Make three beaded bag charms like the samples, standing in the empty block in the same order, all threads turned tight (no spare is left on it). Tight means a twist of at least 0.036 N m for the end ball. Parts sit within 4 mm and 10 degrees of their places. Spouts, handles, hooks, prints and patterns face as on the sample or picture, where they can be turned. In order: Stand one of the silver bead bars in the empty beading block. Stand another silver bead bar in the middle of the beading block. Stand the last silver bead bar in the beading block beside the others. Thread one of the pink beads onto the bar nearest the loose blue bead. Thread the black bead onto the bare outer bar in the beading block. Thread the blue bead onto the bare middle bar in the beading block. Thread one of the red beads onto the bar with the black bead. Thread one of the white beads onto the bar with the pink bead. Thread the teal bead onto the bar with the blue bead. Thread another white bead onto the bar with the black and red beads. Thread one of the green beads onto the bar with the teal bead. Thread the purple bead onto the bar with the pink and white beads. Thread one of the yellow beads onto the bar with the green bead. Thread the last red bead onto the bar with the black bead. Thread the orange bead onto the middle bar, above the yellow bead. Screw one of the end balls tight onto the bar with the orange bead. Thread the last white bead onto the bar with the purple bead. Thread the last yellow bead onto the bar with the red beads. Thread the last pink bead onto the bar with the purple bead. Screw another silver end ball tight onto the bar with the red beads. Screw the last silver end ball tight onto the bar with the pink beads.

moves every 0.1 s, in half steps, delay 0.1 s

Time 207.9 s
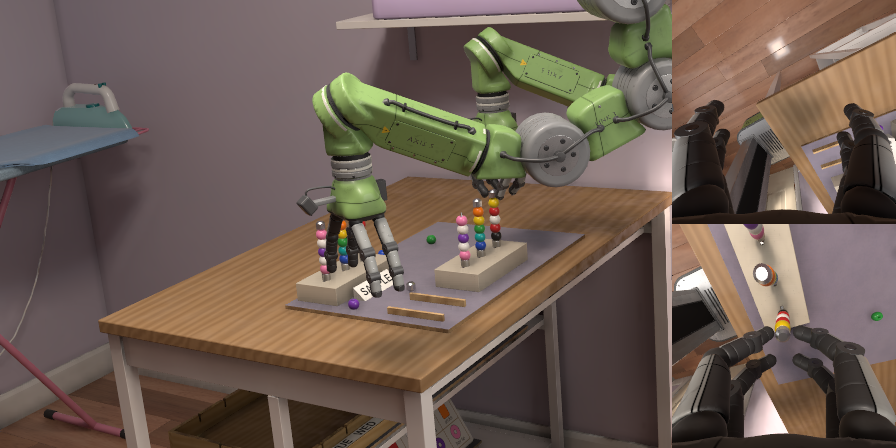C514 R565615757500600500434500575020t518482646i518518646m482518646r482483646e636577740 L498613647501600500458500591126t518574647i518426647m482426647r482574647e571575652

R489492508500394500500
R486494505500388500500e490470503 Le500502500
R484496502500386500500
R484498499498384501500
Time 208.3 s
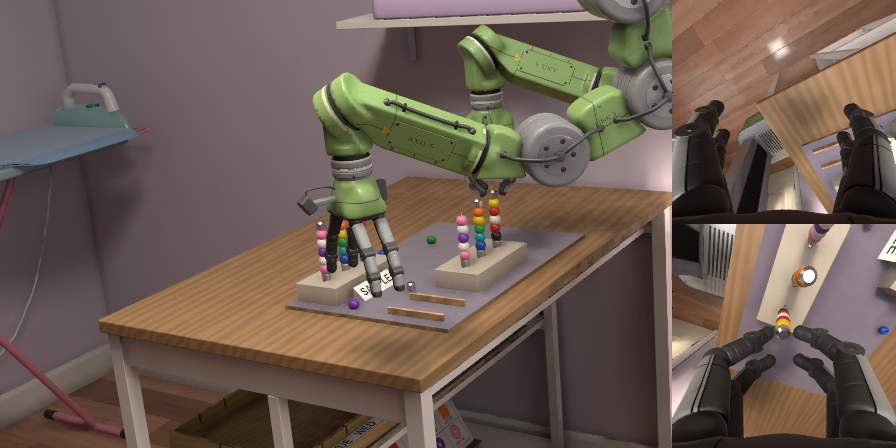C514 R563614758500600500403500523020t518482646i518518646m482518646r482482646e635572741 L498613647501600500458500591126t518574647i518426647m482426647r482574647e571575652

R487500495498384501500
R489500491501384502500e490498500
R491498487501386502500e490504497
R491498484500386500500e492502499
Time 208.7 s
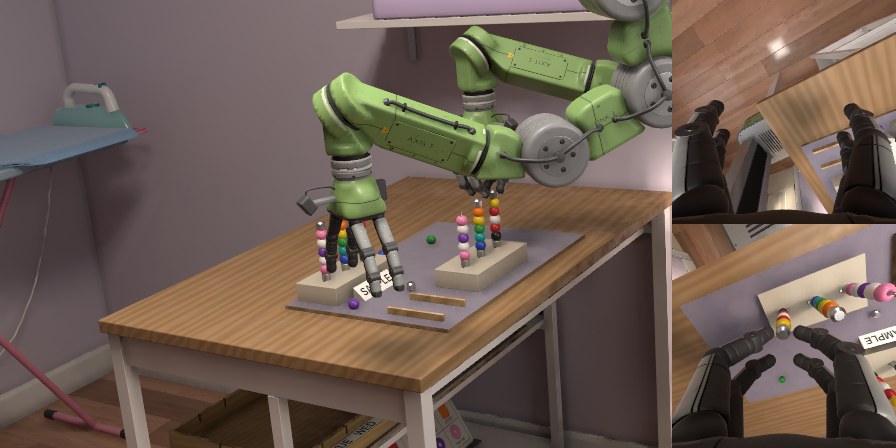C514 R559614758500600500418500442020t518482646i518518646m482519646r482482646e632568741 L498613647501600500458500591126t518574647i518426647m482426647r482574647e571575652

R496498484500384500500e493500497
R500500483500384500500e499500496
R504498482500386500500e504500495
R507498483500386500500e505502497
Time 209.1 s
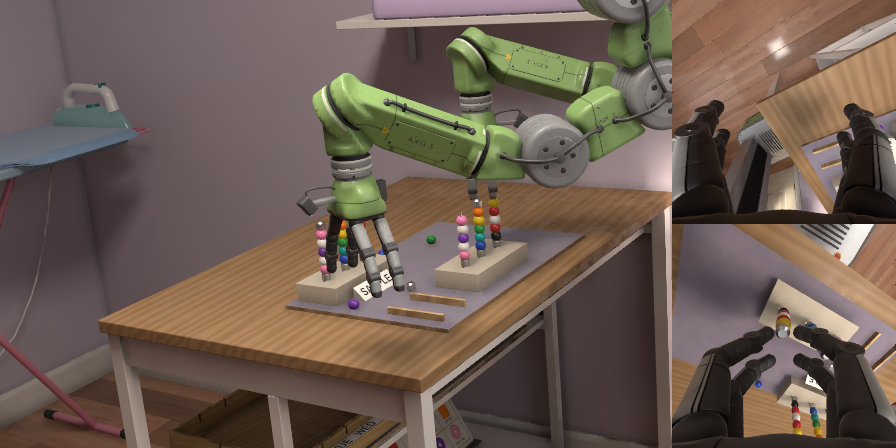C514 R557614754500600500499500400020t518482646i518518646m482519646r482482646e631569740 L498613647501600500458500591126t518574647i518426647m482426647r482574647e571575652

R510498483498384501500e508504497
R512498486498384501500e509504496
R515498490500386500500e512504496
R520500493500386500500e513504498
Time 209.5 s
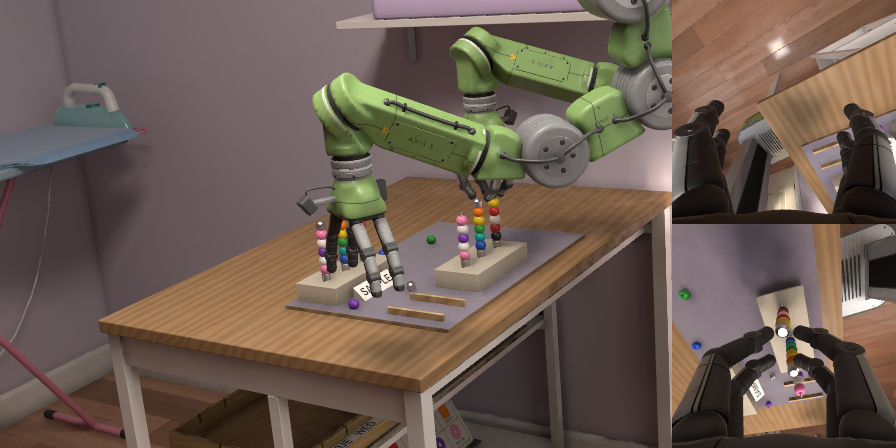C514 R559614750500600500573500432020t518482646i518518646m482519646r482482646e633569740 L498613647501600500458500591126t518574647i518426647m482426647r482574647e571575652

R519500496500386500500e516504498
R520500500500384500500e516502498
R520498503500384500500e514504500
R519500506500384500500e514504500
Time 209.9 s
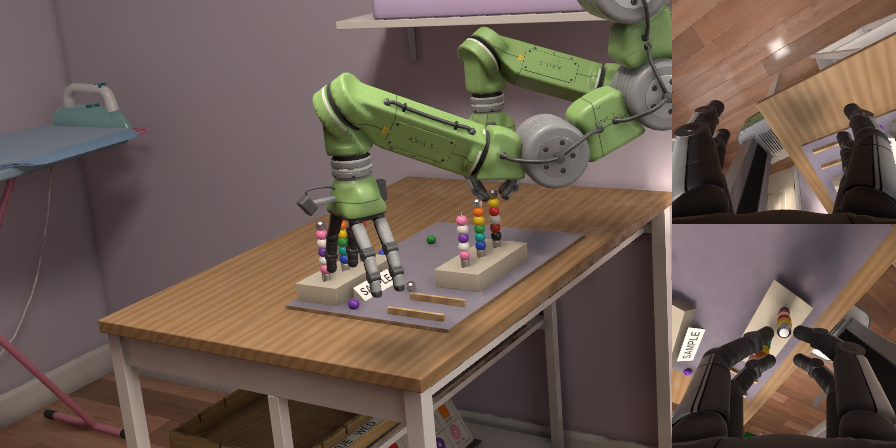C514 R562614749500600500600500509020t518482646i518518646m482519646r482482646e637570739 L498613647501600500458500591126t518574647i518426647m482426647r482574647e571575652

R519504509500388500500e514504500
R515506511500398500500e510504500
R510506510500416500500t500502500i500498500m500498500r500502500e507500500
R505502507500450500500t500501500e503498500
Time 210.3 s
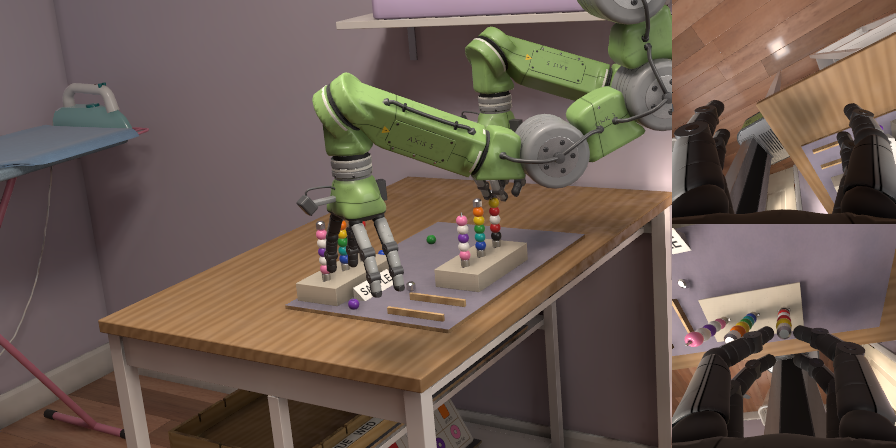C514 R566615751500600500563500577020t518482646i518518646m482519646r482482646e640571739 L498613647501600500458500591126t518574647i518426647m482426647r482574647e571575652

Rt500505499i500493498m500493498r500507498
R503500500t500503500i500497500m500497500r500503500
Rt500503499i500496499m500496499r500503499
Rt500505498i500493498m500493498r500506498
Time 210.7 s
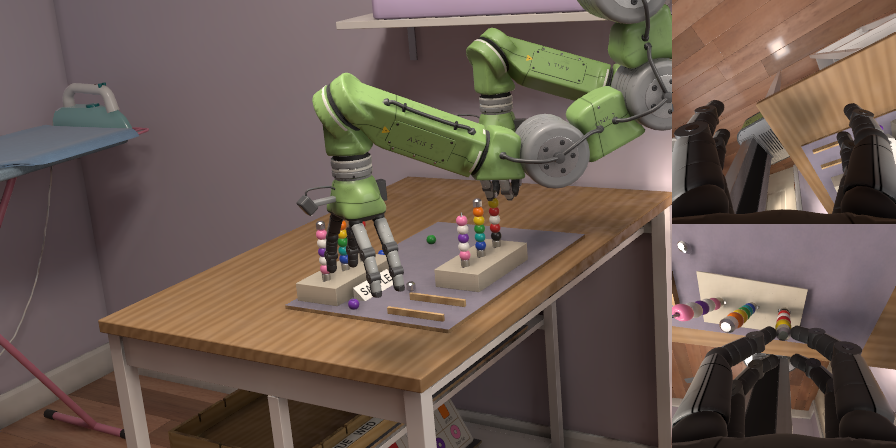C514 R566615752500600500545500589013t518485646i518515646m482514645r482486645e640571739 L498613647501600500458500591126t518574647i518426647m482426647r482574647e571575652

Ri500492497m500493497r500507497
Rt500506498i500491497m500493498r500507498
hold
hold
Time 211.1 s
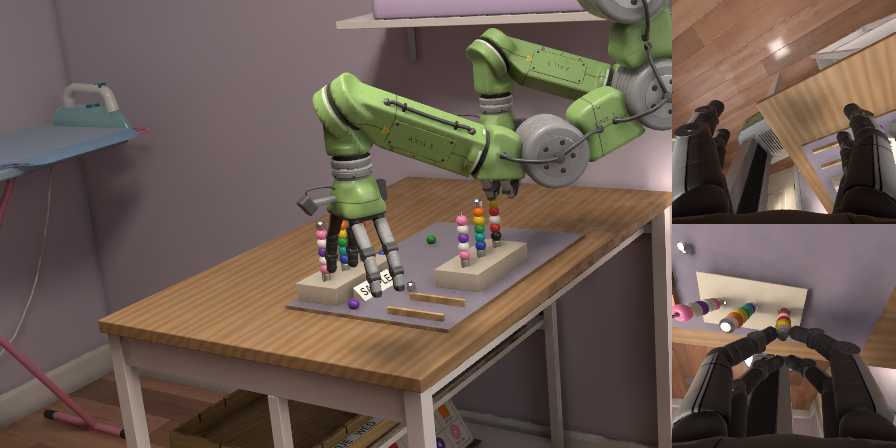C514 R566615752500600500545500589011t518486646i518514646m482508643r482492643e640571739 L498613647501600500458500591126t518574647i518426647m482426647r482574647e571575652

hold
R499498496500532500500
R496498491500568500500
R492500489500594500500
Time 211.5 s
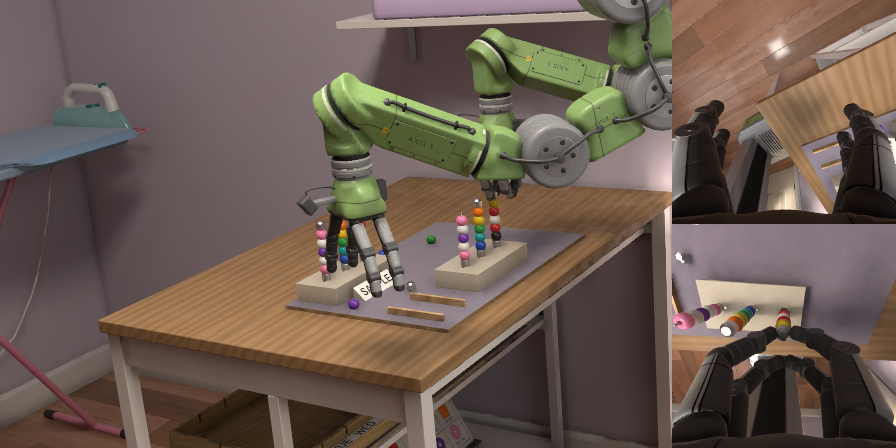C514 R566615751500600500558500581011t518486646i518514646m482507644r482493644e640571739 L498613647501600500458500591126t518574647i518426647m482426647r482574647e571575652

R489500488500608500500
R486500490500614500500e483512500
R484500494500616500500e484502502
R484498499501616502500e484496502
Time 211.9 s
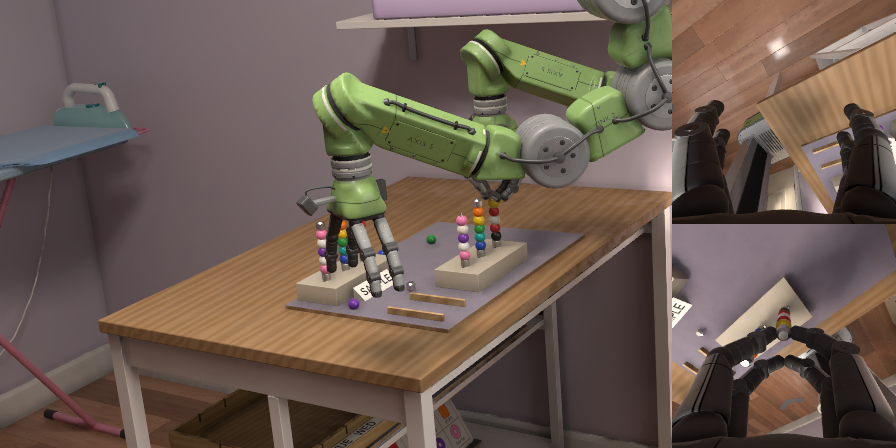C514 R563615749500600500596500527011t518486646i518514646m482507644r482493644e636574739 L498613647501600500458500591126t518574647i518426647m482426647r482574647e571575652

R485498503501616502500e484500502
R485500506498616501500e482502503
R487500509498618501500e481506504 Le498498501
R489498513500618500500e484506504 Le500496500
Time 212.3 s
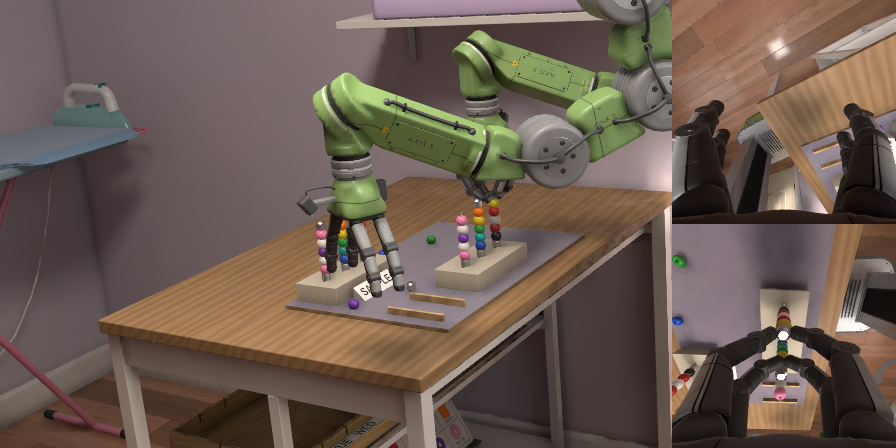C514 R559615750500600500584500446011t518486646i518514646m482507644r482493644e633574739 L498613647501600500458500591126t518574647i518426647m482426647r482574647e571575652

R492498516500616500500e486502505
R496500518500616500500e492500506
R498500518500616500500e495502506 Le500498500
R504500519501616502500e498500504
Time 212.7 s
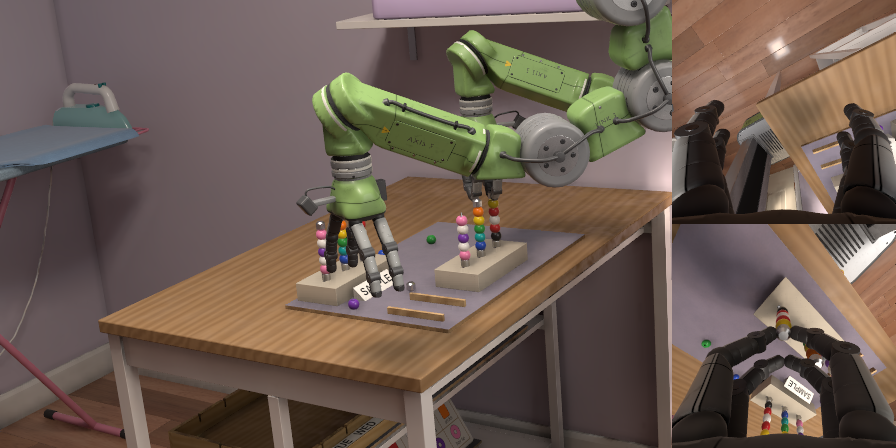C514 R557615753500600500505500400011t518486646i518514646m482507644r482493644e630575740 L498613647501600500458500591126t518574647i518426647m482426647r482574647e571575652

R507498520501616502500e502498503
R510500517498616501500e505500504
R513500515498616501500t500506498i500491497m500498499r500502499e507500503
R518500512500618500500e511500502
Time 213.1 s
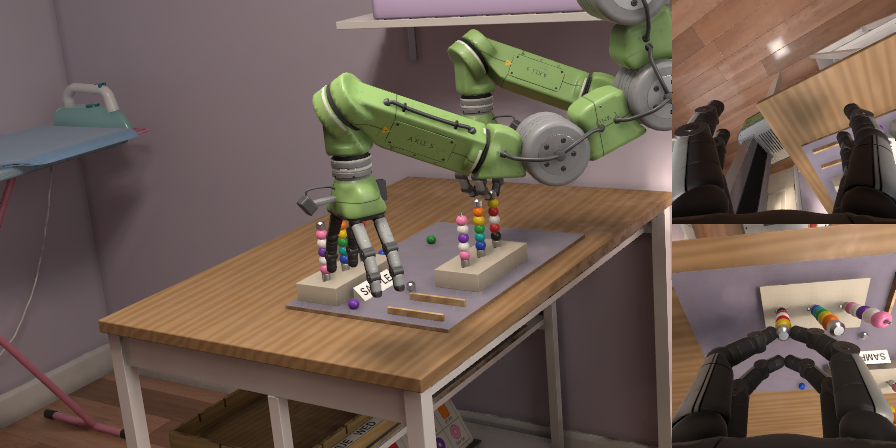C514 R558615757500600500429500430011t518486646i518514646m482507644r482493644e630575741 L498613647501600500458500591126t518574647i518426647m482426647r482574647e571574652

R519500509500616500500e514500500
R521500505500616500500e514502500
R521500502500616500500e516502498
R520500498500616500500e516500496 Le496506501
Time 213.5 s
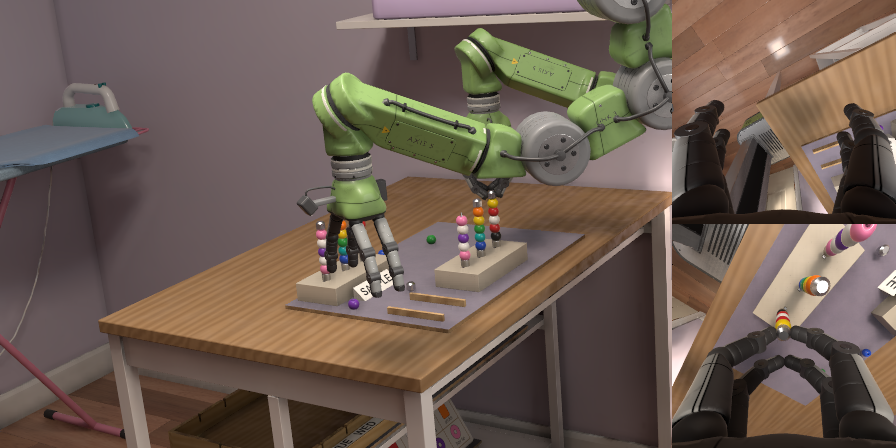C514 R562615758500600500400500507011t518486646i518513646m482507644r482493643e633575741 L498613647501600500458500591126t518574647i518426647m482426647r482574647e571574652

R520500493500614500500e515506497 Le497504500
R517500493500602500500
R513500491500584500500t500505499i500493498
R508500494500550500500t500502500i500498499m500499500r500501500
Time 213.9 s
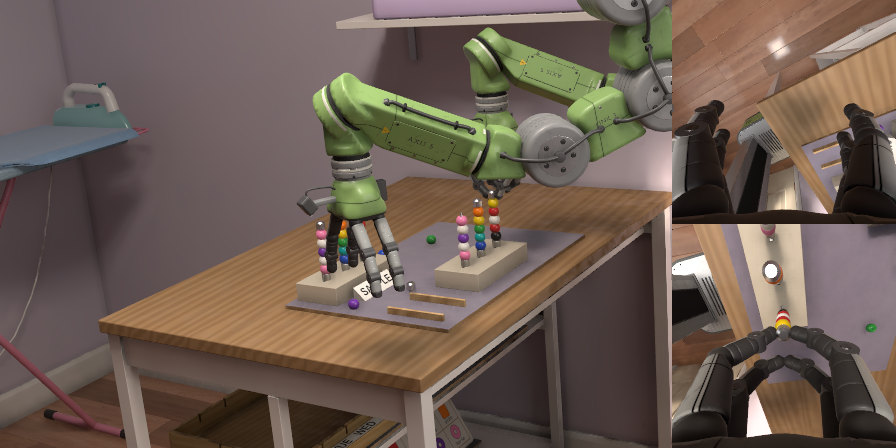C514 R565615757500600500434500575011t518486646i518513646m482507644r482493643e636576740 L498613647501600500458500591126t518574647i518426647m482426647r482574647e571575652

R503500498500520500500t500499500i500501500m500501500r500499500
Ri500501500m500502500r500498500
Rt500498499i500502500m500502500r500498500
Rt500497500i500502500m500503500r500497500
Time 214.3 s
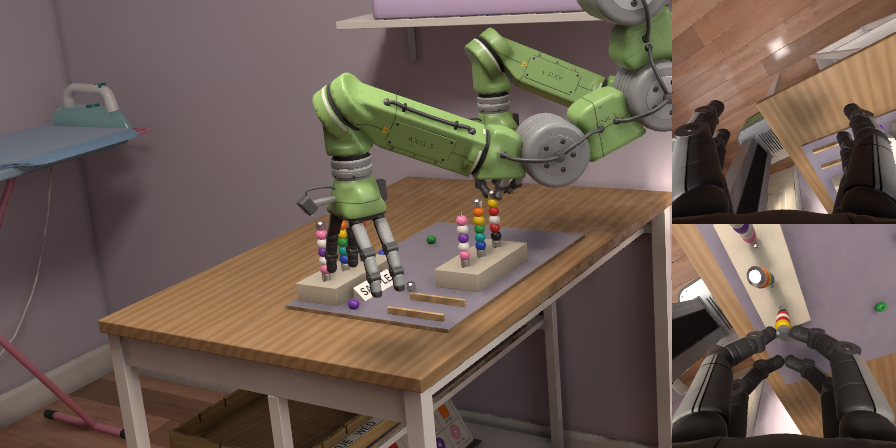C514 R566615757500600500446500584014t518485646i518515646m482508644r482492644e637578740 L498613647501600500458500591126t518574647i518426647m482426647r482574647e571575652

Ri500502500
Rt500499500m500505501r500495501
Rt500499500i500501500m500506502r500494502
Ri500501500m500506502r500494502
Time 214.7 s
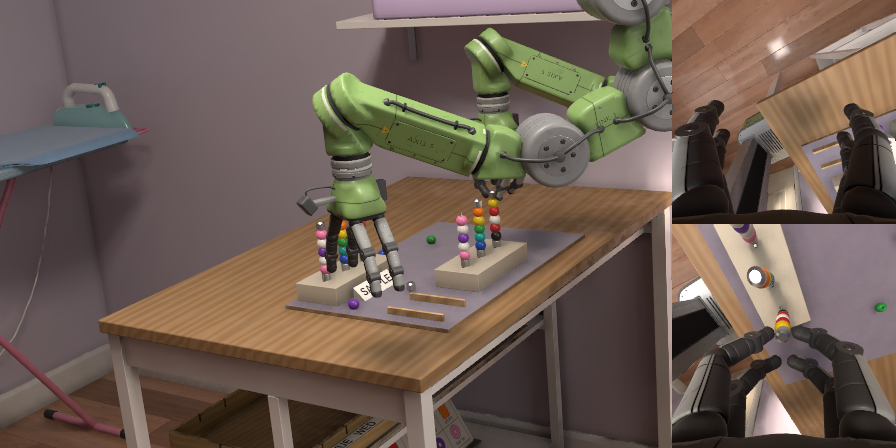C514 R566615757500600500446500584018t518483646i518517646m482512644r482488644e637578740 L498613647501600500458500591126t518574647i518426647m482426647r482574647e571575652

Rm500505502r500495502
hold
hold
R501498504500466500500m500501500
R496494508500428500500i500501500m500501500r500499500
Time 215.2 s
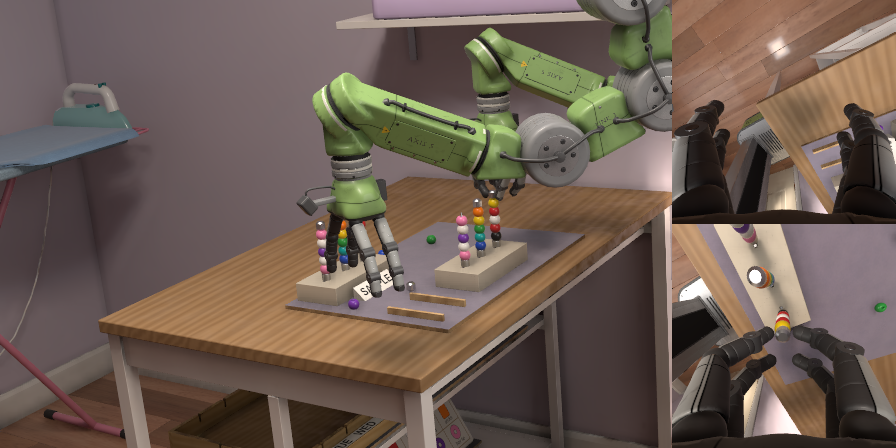C514 R566615757500600500446500584020t518482646i518518646m482517646r482483646e637578740 L498613647501600500458500591126t518574647i518426647m482426647r482574647e571575652

R491492509500402500500
R487492507500390500500
R486496505500382500500e491472501
R484498502498380501500
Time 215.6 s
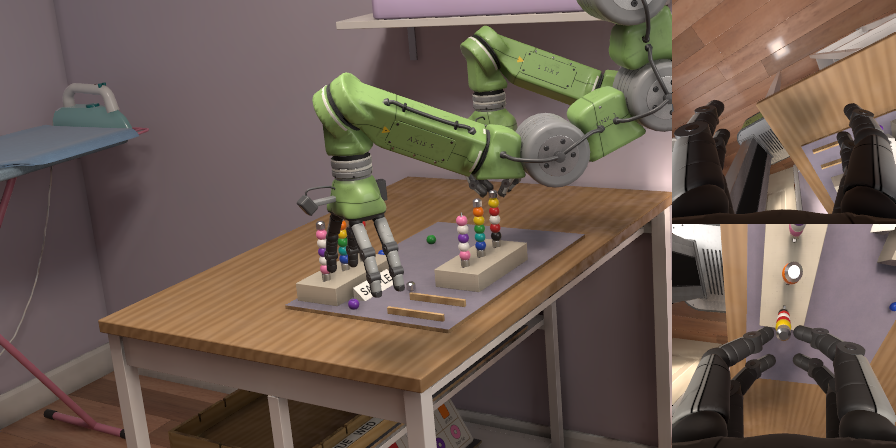C514 R564614758500600500410500545020t518482646i518518646m482518646r482482646e635574741 L498613647501600500458500591126t518574647i518426647m482426647r482574647e571575652

R483498497498382501500
R485500496501382502500
R487498492501380502500e490494500
R491498487500380500500e490500500
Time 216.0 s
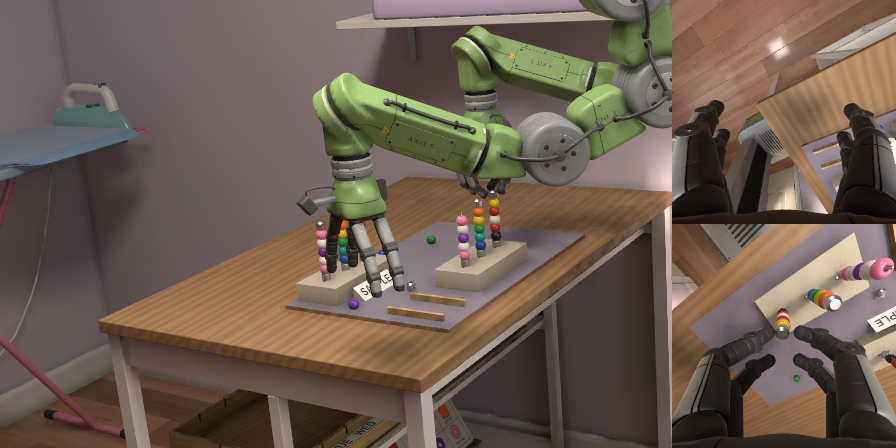C514 R560614758500600500413500451021t518482646i518519646m482518647r482482646e633569741 L498613647501600500458500591126t518574647i518426647m482426647r482574647e571575652

R493498483500382500500e492502499
R494498482500382500500e496500498
R500498483500380500500e499500496
R504498482500382500500e504502495
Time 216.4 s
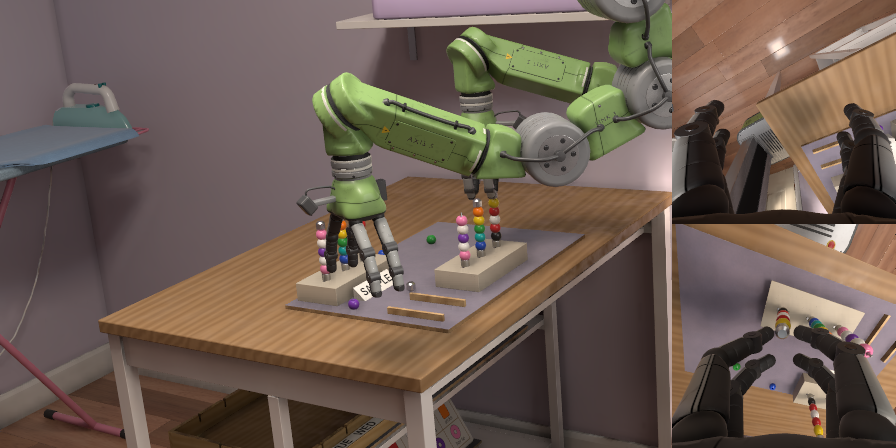C514 R557614755500600500481500402021t518482646i518519646m482518647r482482646e631569741 L498613647501600500458500591126t518574647i518426647m482426647r482574647e571575652

R510500483498382501500e507502495
R511500485498380501500e509504496
R513498488500380500500e512502496
R517498490500380500500e514502495
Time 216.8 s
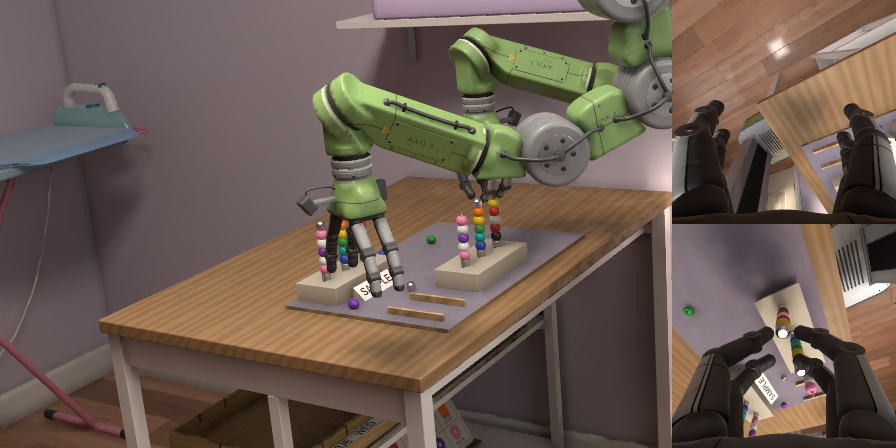C514 R558614751500600499562500422021t518482646i518519646m482518647r482482646e633569740 L498613647501600500458500591126t518574647i518426647m482426647r482574647e571575652

R520498493500382500500e515502497
R519500496500382500500e516504498
R520502500500380500500e516506498
R521504505500382500500e516506498
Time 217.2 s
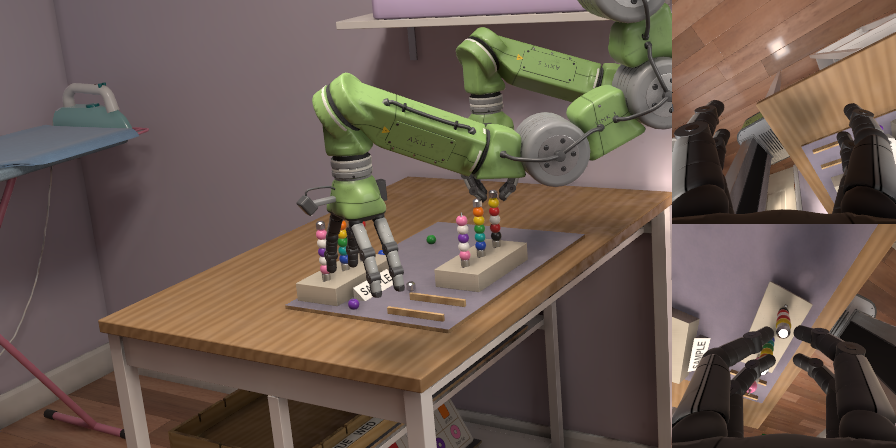C514 R562614749500600500600500496021t518482646i518519646m482518647r482482646e636570739 L498613647501600500458500591126t518574647i518426647m482426647r482574647e571575652

R517504507500394500500e513504501
R513504508500414500500t500502500i500498500m500497500r500502500e510504500
R508502504500448500500t500504500i500496500m500496500r500504500e504502499
Rt501500500i500499500m500499500r500501500e503502500
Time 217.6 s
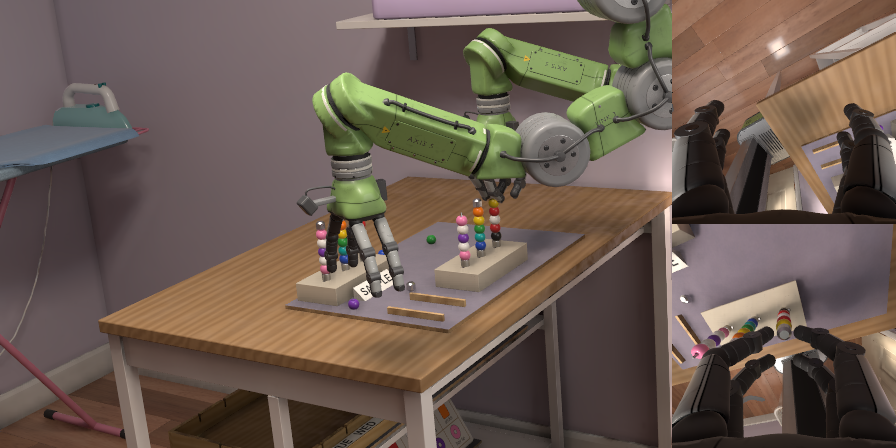C514 R565615751500600500575500566020t518482646i518518646m482518647r482482646e639571739 L498613647501600500458500591126t518574647i518426647m482426647r482574647e571575652

Rt500503499i500494498m500494498r500506498
R503500500t500501500i500499500m500499500r500502500
Rt500502500i500497499m500497499r500503499
Rt500505499i500493498m500494498r500506498
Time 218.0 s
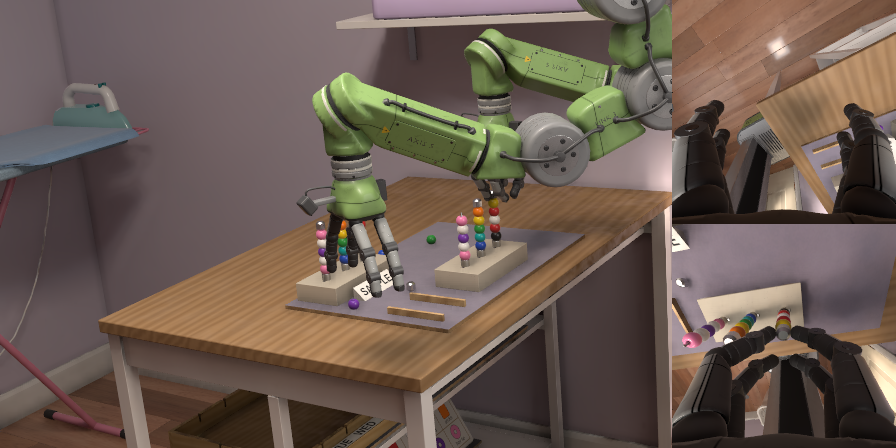C514 R565615751500600500569500572014t518485646i518515646m482513646r482486645e639571739 L498613647501600500458500591126t518574647i518426647m482426647r482574647e571575652

Rt500505498i500491497m500492497r500507497
Rt500506498i500491497m500492498r500507498
Ri500491497
Rt500506498m500497499
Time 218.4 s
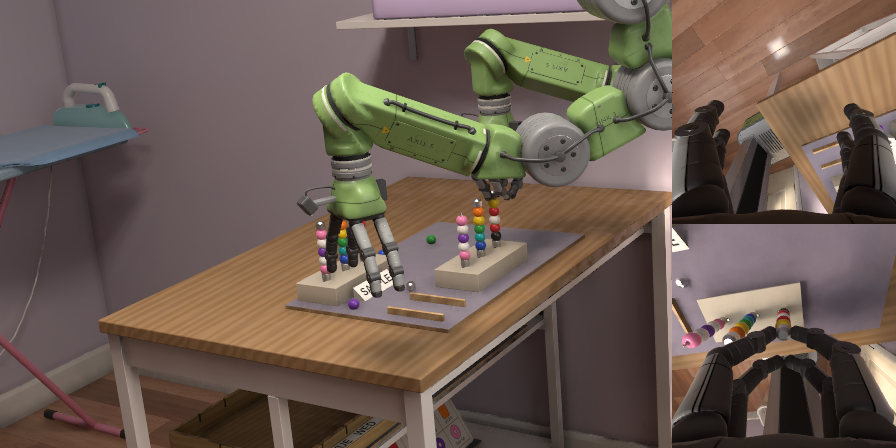C514 R565615751501600500569500572012t518486646i518514646m482507644r482492643e639571739 L498613647501600500458500591126t518574647i518426647m482426647r482574647e571575652

Rr500503499
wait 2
Rt500503499i500496499m500499500r500501500
Rt500499500i500499500m500499500r500499500
Ri500501500m500501500
Rt500498500i500502500m500502500r500498500
Rt500498500i500502500m500503500r500498500
Rt500498500i500502500r500497500
Rt500499500m500504500r500496500
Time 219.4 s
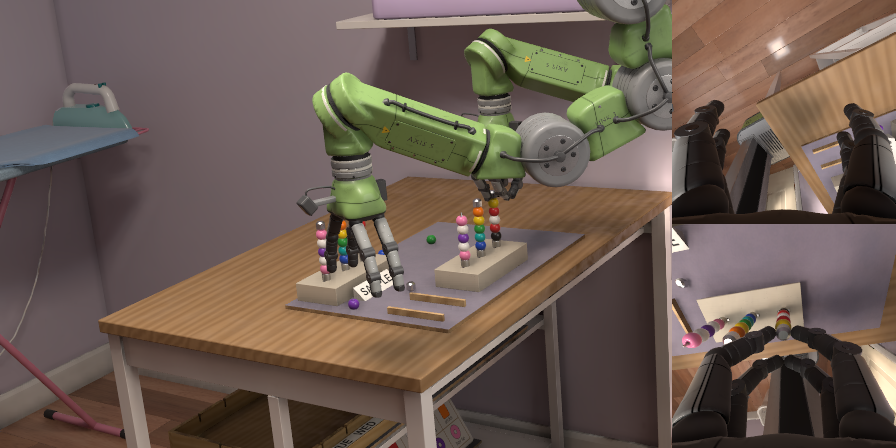C514 R565615751501600500569500572016t518484646i518516646m482508644r482491644e639571739 L498613647501600500458500591126t518574647i518426647m482426647r482574647e571575652

hold
Rm500505501r500496501
Ri500501500m500505502r500496502
Rt500499500m500505502r500496502
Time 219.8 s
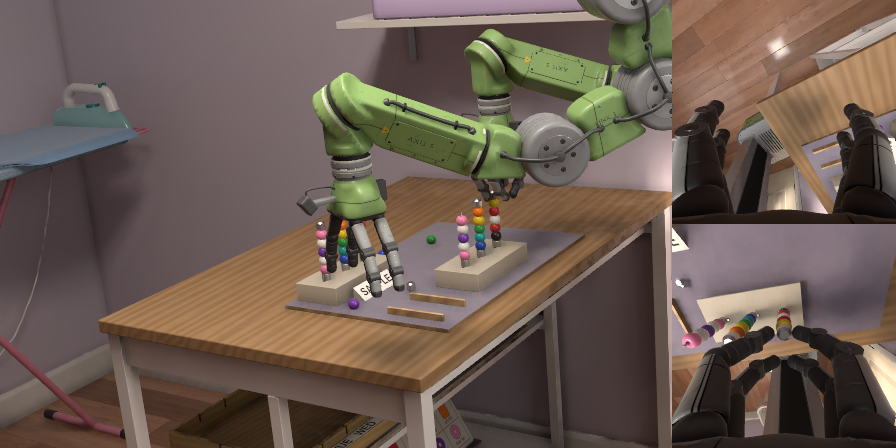C514 R565615751501600500569500572018t518483646i518517646m482512644r482487644e639571739 L498613647501600500458500591126t518574647i518426647m482426647r482574647e571575652

Rm500504501r500496501
Rm500503501r500497501
R501498502
R500498503
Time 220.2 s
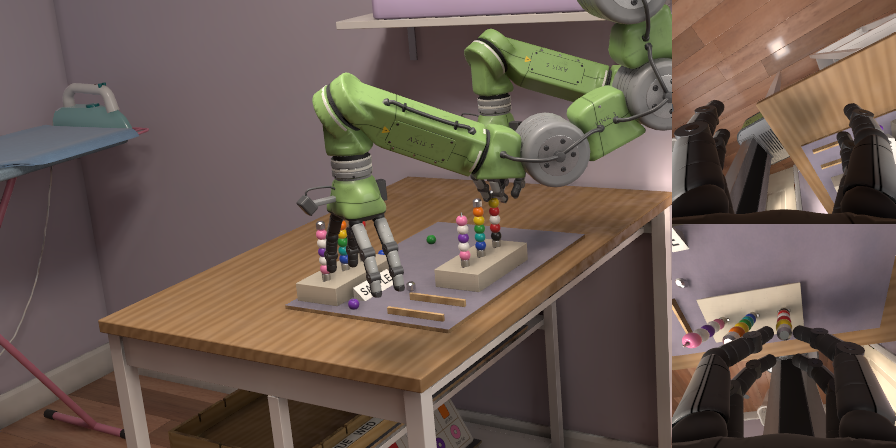C514 R565615751501600500569500572020t518482646i518518646m482517646r482482646e639571739 L498613647501600500458500591126t518574647i518426647m482426647r482574647e571575652

Rt500504500i500496500m500497500r500504500
Rt500503499i500496499m500495498r500505498
R503500500t500501500i500499500m500498500r500502500
Rt500501500i500499500m500499500r500501500
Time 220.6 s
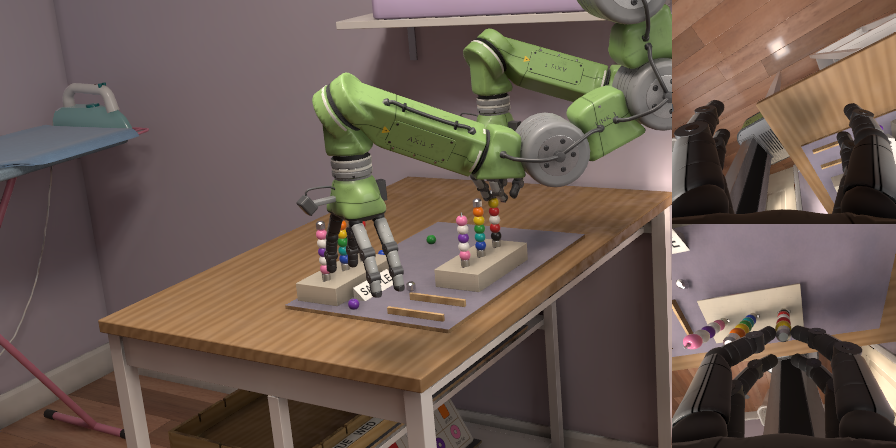C514 R565615751501600500569500572015t518484646i518515646m482515646r482485646e639571739 L498613647501600500458500591126t518574647i518426647m482426647r482574647e571575652

Rt500504499i500495499m500495499r500505499
Rt500506498i500491497m500491497r500509497
Rt500506498
Rt500506498i500492497m500494498r500506498
hold
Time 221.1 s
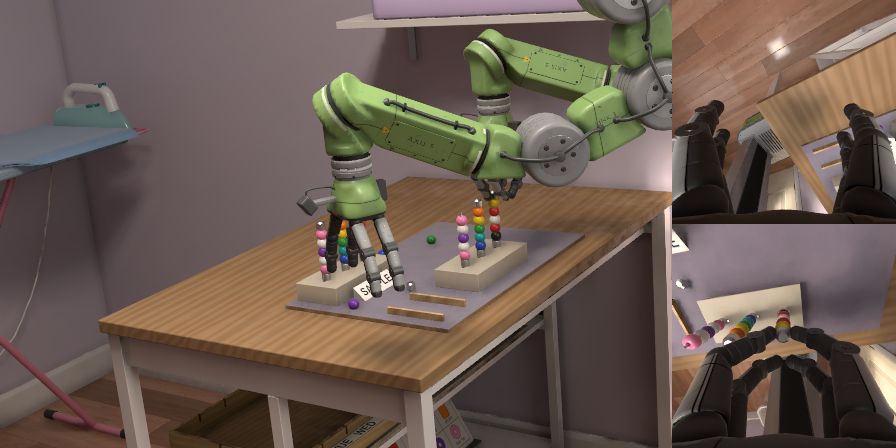C514 R565615751501600500569500572011t518486646i518513646m482508644r482492644e639571739 L498613647501600500458500591126t518574647i518426647m482426647r482574647e571575652

Ri500492497
Rt500506498
Ri500491497
hold
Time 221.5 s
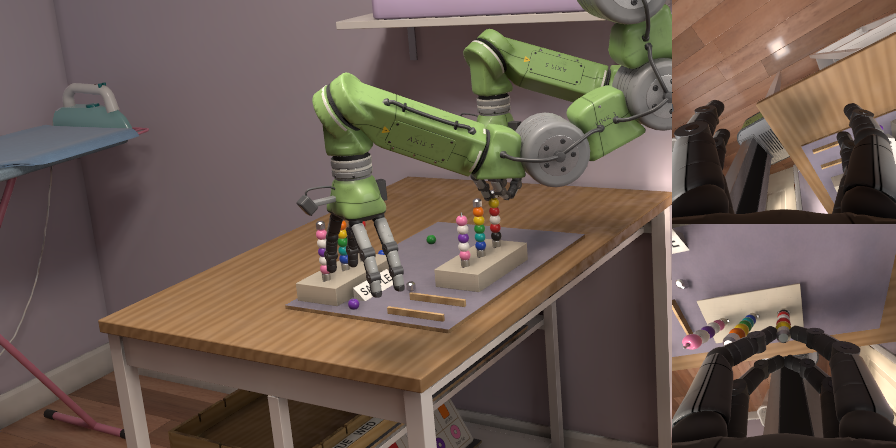C514 R565615751501600500569500572011t518486646i518513646m482507644r482493644e639571739 L498613647501600500458500591126t518574647i518426647m482426647r482574647e571575652

Rt500503499i500496499m500499500r500501500
Rt500500499i500501500m500499500r500501500
Rt500499500m500501500r500499500
Rt500498500i500502500m500502500r500498500
Rt500498500i500502500m500503500r500497500
Rt500498500
Rm500505501r500495501
Ri500501500m500506501r500494501
Rt500499501m500506502r500494502
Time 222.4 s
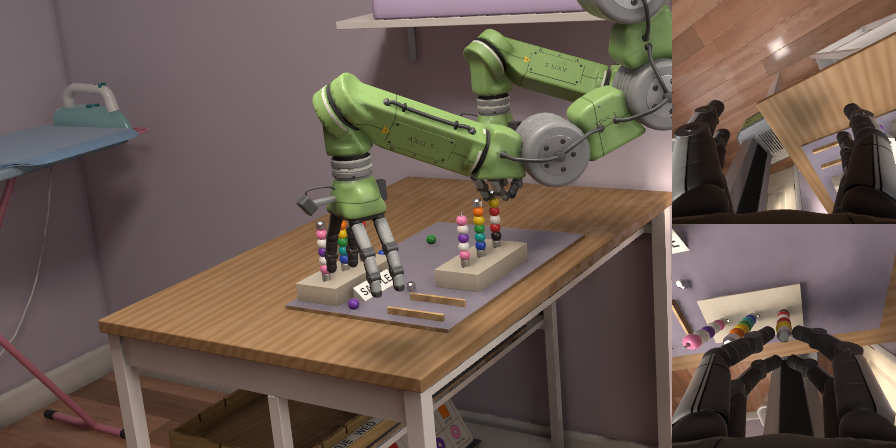C514 R565615751501600500569500572018t518483646i518517646m482511644r482489644e639571739 L498613647501600500458500591126t518574647i518426647m482426647r482574647e571575652

Rm500505502r500495502
Ri500501500m500504501
Rr500498501
hold
Rr500499500
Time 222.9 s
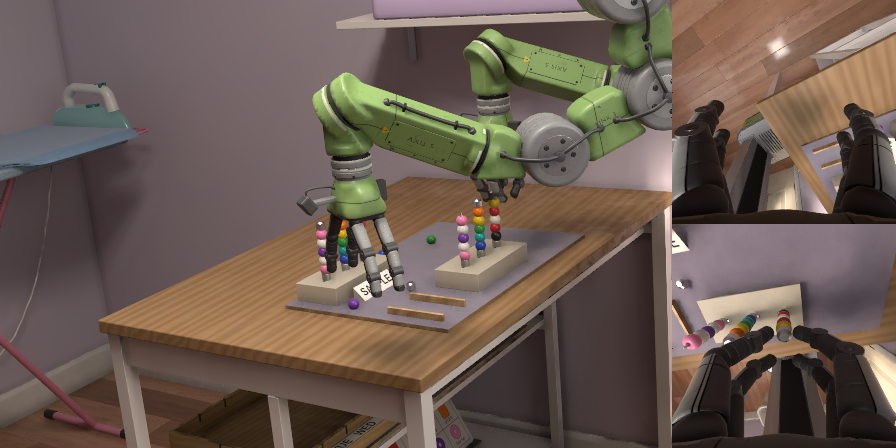C514 R565615751501600500569500572019t518482647i518518646m482518646r482483646e639571739 L498613647501600500458500591126t518574647i518426647m482426647r482574647e571575652

Rr500499500
R504498499t500504500i500496501m500496501r500503500
Rt500504499i500496499m500496499r500505499
Rt500502500i500499500m500499500r500502500
Rt500502499i500498499m500498499r500502499
Rt500505498i500493498m500494498r500505498
Rt500507498i500489497m500490497r500509497
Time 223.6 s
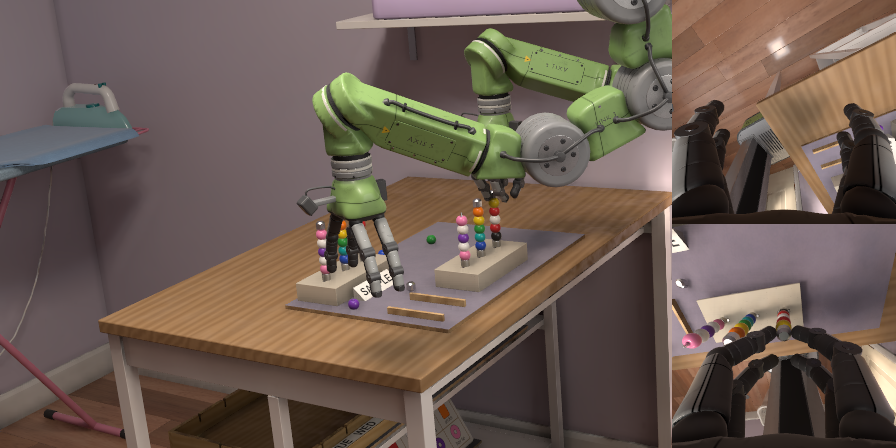C514 R565615751501600500569500572015t518485647i518516646m482515646r482485646e639571739 L498613647501600500458500591126t518574647i518426647m482426647r482574647e571575652

hold
Rt500506498
Rt500507497
hold
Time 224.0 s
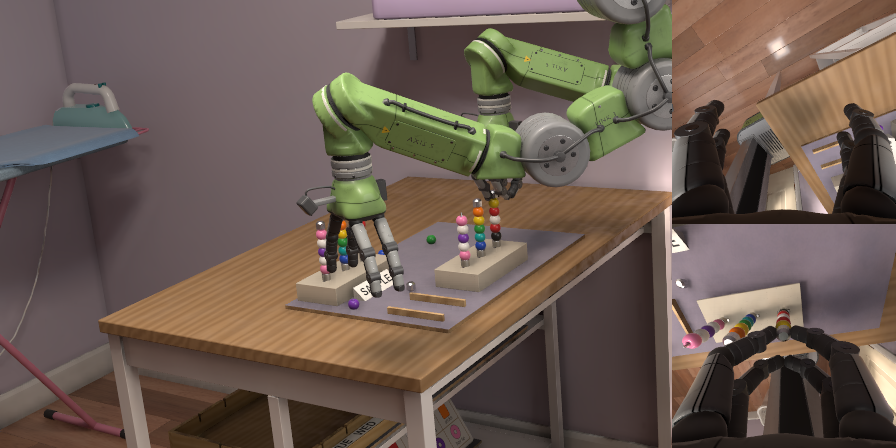C514 R565615751501600500569500572011t518486646i518514646m482507643r482493644e639571739 L498613647501600500458500591126t518574647i518426647m482426647r482574647e571575652

hold
R498500497500532500500
R493500493498570501500t500510496i500485494m500493497r500508497
R488500494498596501500t500515493i500478489m500487493r500514493
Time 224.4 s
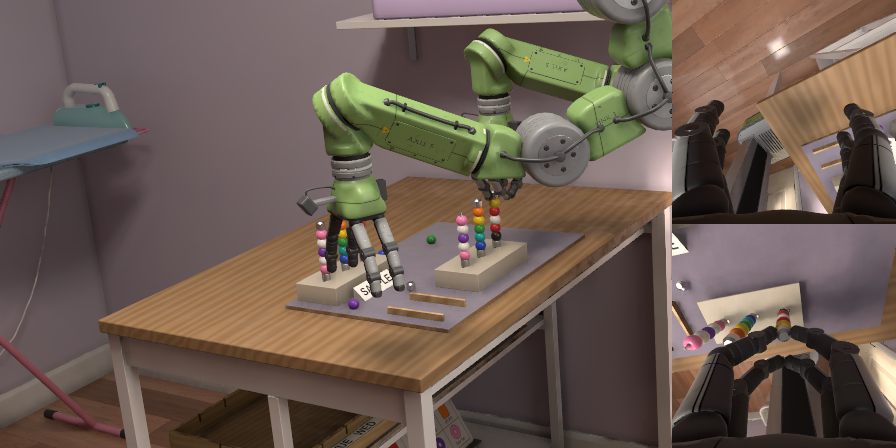C514 R565615751501600500575500566011t518487646i518514646m482507643r482493644e639571739 L498613647501600500458500591126t518574647i518426647m482426647r482574647e571575652

R487500495500610500500m500486493
R485500496500616500500t500516493i500478489r500514493e481506501
R484500502500618500500i500478490e482500503
R485498506500620500500e482498503
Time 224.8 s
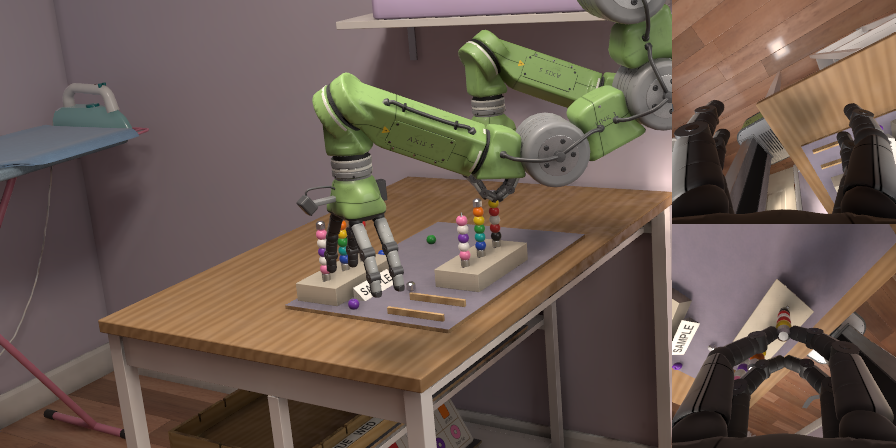C514 R562615749500600499600500496009t518487646i518513646m482506643r482495643e635575739 L498613647501600500458500591126t518574647i518426647m482426647r482574647e571575652

R487498509500618500500e484500504
R489500513498618501500e486502505
R490500514498618501500e489502505
R494500516500618500500e489506505 Le500498500
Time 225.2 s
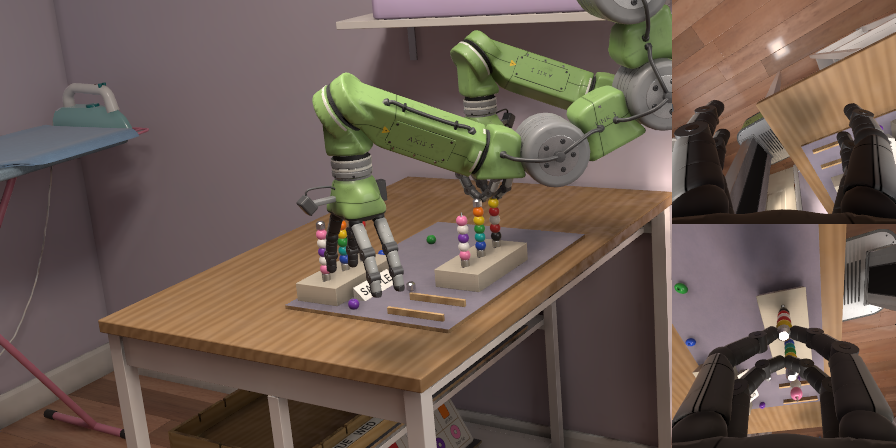C514 R558615751500600499562500422009t518487646i518513646m482506643r482495643e632575740 L498613647501600500458500591126t518574647i518426647m482426647r482574647e571575652

R498500518500618500500
R503500518500618500500e498506504
R506500518500620500500e502494503 Le497504500
R510500517500618500500e507496503
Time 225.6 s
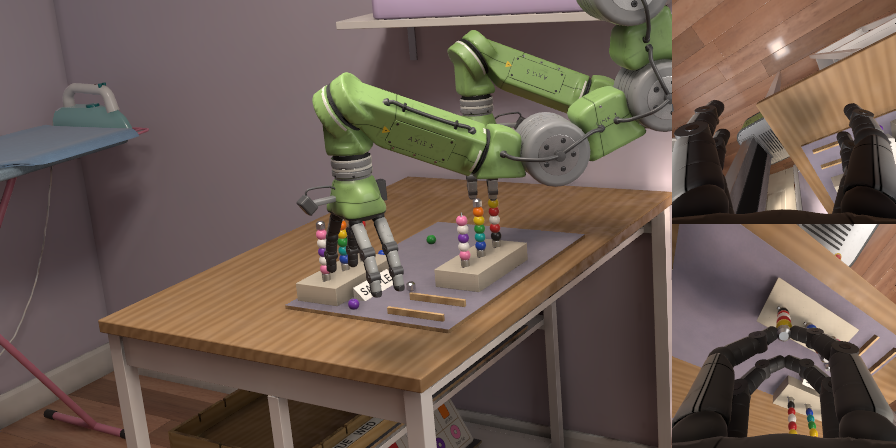C514 R557615755499600500482500402009t518487646i518513646m482506643r482495643e630576741 L498613647501600500458500591126t518574647i518426647m482426647r482574647e571574652

R513500515498618501500e508502501
R517500513498618501500e511502502
R519500509500616500500e512500499
R516500506500600500500e512500499
